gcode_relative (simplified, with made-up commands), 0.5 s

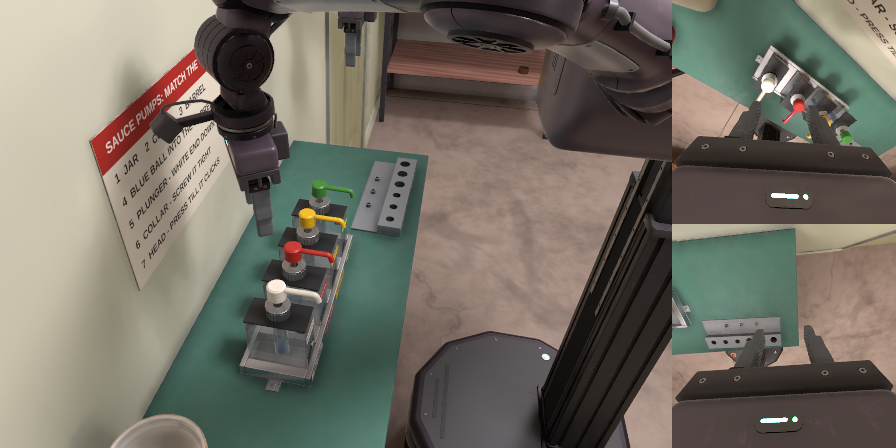R 486 -306 990, 0 0 -100, 1 -100 0, 51. L 493 283 1013, -3 -2 -100, 52 -86 1, 60. Base. Camera 277 792 1434, 17 -76 -63, -98 -22 0

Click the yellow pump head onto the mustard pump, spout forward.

T1 G91 G1 X-0.4 Y0.6 Z0.4
T2 G91 G1 X-53.3 Y30.2 Z7.6 A1.1 B-1.5 C-25.3 S60.3
